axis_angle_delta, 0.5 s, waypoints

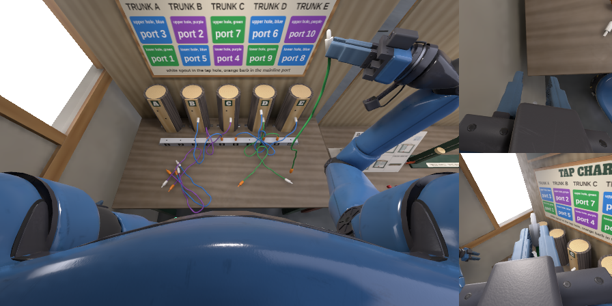R 457 -232 1549, 51 86 -5, 85 -51 -8, 15. L 207 548 1098, 50 22 -84, -20 -91 -35, 36. Base. Head 0 62. Camera 94 0 1738, 47 0 -88, 0 -100 0

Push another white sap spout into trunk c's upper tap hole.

right position: -0.2 0.1 1.0; rotation: -0.03 -0.98 0.21 3.0; gripper: 0.0
left position: 0.0 0.0 0.0
base: 0.0 0.0 0.0
